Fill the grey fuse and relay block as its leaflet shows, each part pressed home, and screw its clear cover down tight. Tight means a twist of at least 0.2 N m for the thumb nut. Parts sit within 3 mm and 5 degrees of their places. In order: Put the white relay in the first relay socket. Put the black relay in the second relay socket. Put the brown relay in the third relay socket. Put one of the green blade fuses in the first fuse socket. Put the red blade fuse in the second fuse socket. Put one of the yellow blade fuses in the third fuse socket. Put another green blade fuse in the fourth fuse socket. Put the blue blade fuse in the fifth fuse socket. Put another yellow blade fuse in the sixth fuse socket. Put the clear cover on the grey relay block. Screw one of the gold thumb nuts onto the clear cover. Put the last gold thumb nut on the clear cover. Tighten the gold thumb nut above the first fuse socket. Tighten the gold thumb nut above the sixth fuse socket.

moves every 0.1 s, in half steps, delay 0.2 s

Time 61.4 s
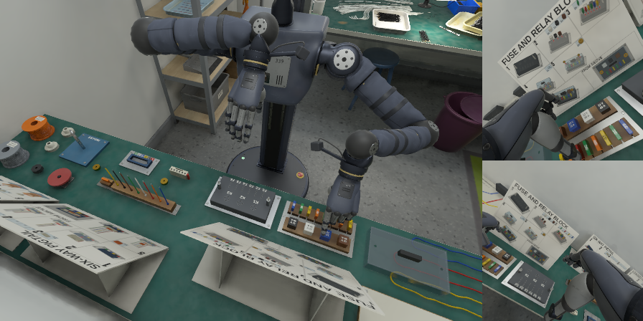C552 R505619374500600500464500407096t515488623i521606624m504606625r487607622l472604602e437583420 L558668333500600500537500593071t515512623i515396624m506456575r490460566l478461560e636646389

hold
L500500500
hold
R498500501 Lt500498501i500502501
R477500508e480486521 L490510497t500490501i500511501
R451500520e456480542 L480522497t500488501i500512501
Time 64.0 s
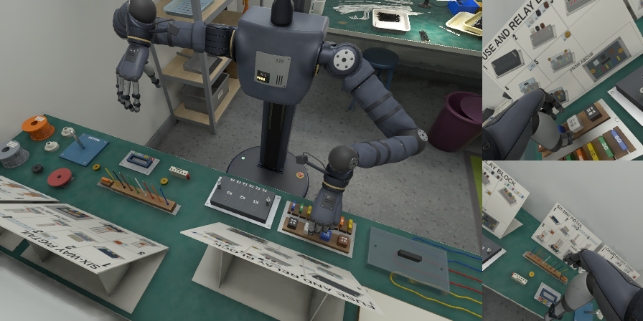C552 R428618404500600500464500407096t515488623i521606624m504606625r487607622l472604602e395605487 L551680331500600500537500593025t516481624i515425625m506456575r490460566l478461560e631652388

L495552503t500497500i500504500
L496548501t500496500
L498526499i500505500
L500510500t500497500i500504500
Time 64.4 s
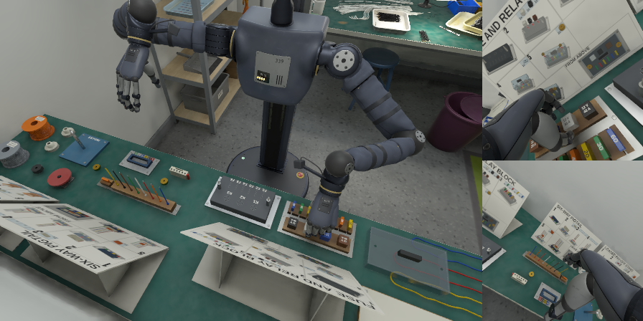C552 R428618404500600500464500407096t515488623i521606624m504606625r487607622l472604602e395605487 L550688331500600500537500593022t516479624i515428625m506456575r490460566l478461560e631655389

Lt499497500i499504500
L500500500t499497500i499505500
Lt500497500i500505500
Lt500496500i500505500
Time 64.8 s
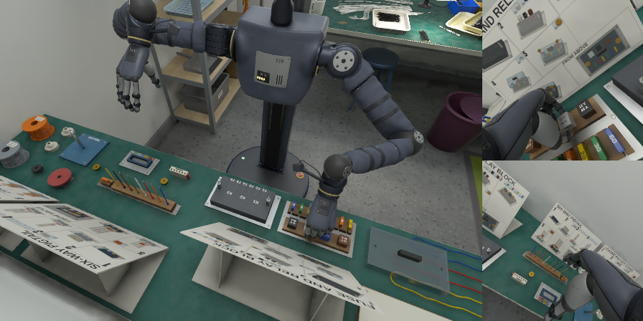C552 R428618404500600500464500407096t515488623i521606624m504606625r487607622l472604602e395605487 L550689331500600500537500593016t515475624i515432625m506456575r490460566l478461560e631656390

Lt500501500i500501500
Lt500495499i501507498m500500499l501499499
Lt501488497i502513496m500500497r500500497l501499497
L500496500t502482495i503517494
L500474500m500500497r500500497l501500497
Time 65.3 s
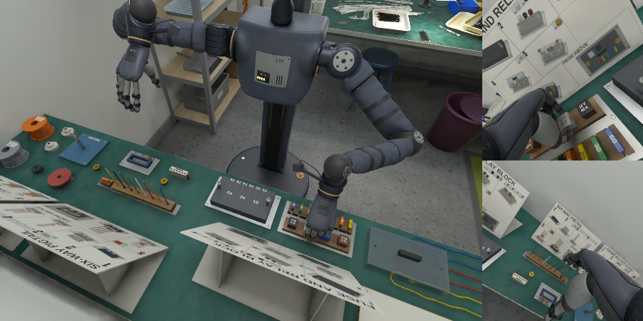C552 R428618404500600500464500407096t515488623i521606624m504606625r487607622l472604602e395605487 L550689331500600500537500593014t515475624i515436625m506456573r490460565l479461558e631656390

L500448500i502516495m500500497r500500497l500500498
L502430501m500500497r500500497l500500498
L499424502m500500497r500500497l500500498
L493424504m500500497r500500497l500499498
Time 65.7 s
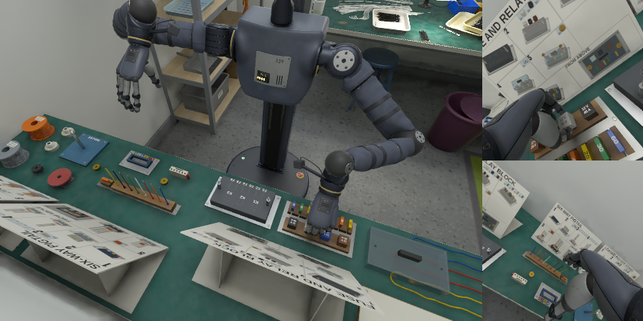C552 R428618404500600500464500407096t515488623i521606624m504606625r487607622l472604602e395605487 L550682331500600500537500593013t515474624i515436625m506456570r490460562l479460556e630653387

L479430507
L454452519m500500497r500499498l500499498
L428474530
L411490536m500500497r500499498l500499498
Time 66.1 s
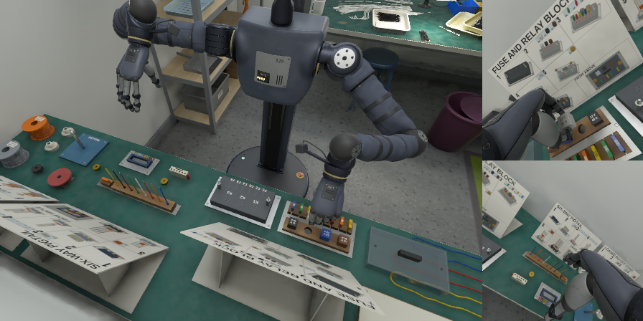C552 R428618404500600500464500407096t515488623i521606624m504606625r487607622l472604602e395605487 L547666332500600500537501593013t515473624i515436625m506456567r490460559l479460553e624650381

L407496537
L407500539e413508468
L407500539m500499499r499498499
L413506537500498500500
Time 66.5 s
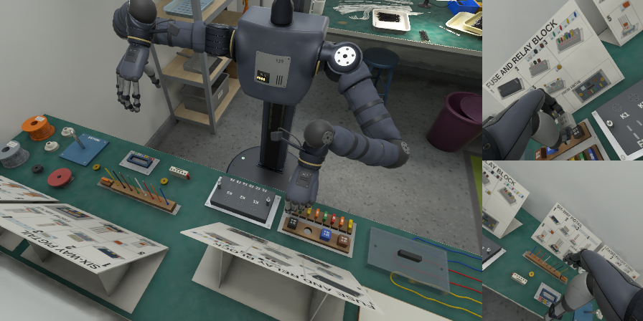C552 R428619404500600500464500407096t515488623i521606624m504606625r487607622l472604602e395605487 L525664341500600500537500593013t515473624i515436625m507456564r491459556l478458551e606654373

L423514531
L444536522
L467554514
L488558507
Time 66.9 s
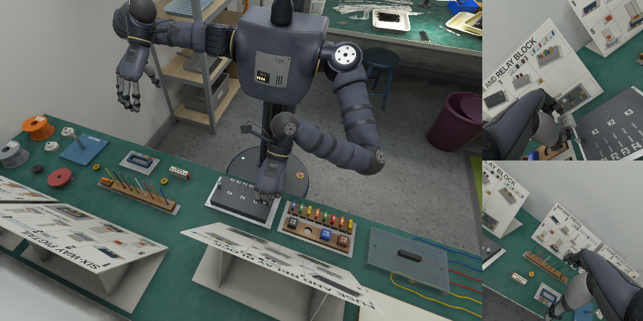C552 R428619404500600500464500407096t515488623i521606624m504606625r487607622l472604602e395605487 L509668348500600500536500593013t515473624i515436625m507455563r490457556l478458551e590656371

L497550503
L500532500
L500514500
hold
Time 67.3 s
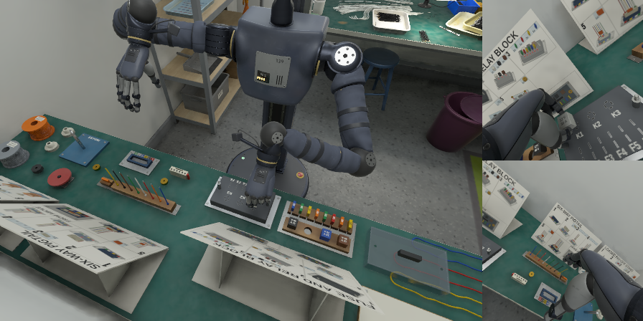C552 R428618404500600500464500407096t515488623i521606624m504606625r487607622l472604602e395605487 L507678349500600500536500593013t515473624i515436625m507455563r490457556l478458551e591661374

L500500500
hold
L500500500
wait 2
L502504501498502501500
L502510501496502501500
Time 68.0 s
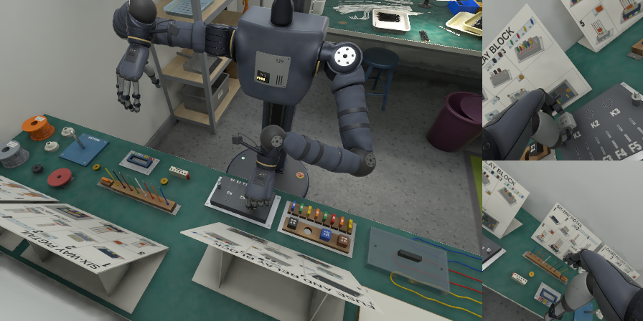C552 R428619404500600500464500407096t515488623i521606624m504606625r487607622l472604602e395605487 L507679349500600500536500593013t515473624i515436625m507455563r490457556l478458551e591662374

L502512501
L502510501
L501510498
L500510500
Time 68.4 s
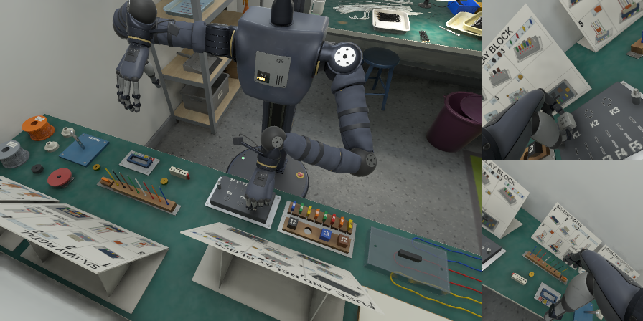C552 R428618404500600500464500407096t515488623i521606624m504606625r487607622l472604602e395605487 L507681349500600498537502593013t515473624i515436625m507455563r490457556l478458551e592663375

hold
hold
hold
Lt503474491i505525490m500500501r500500501
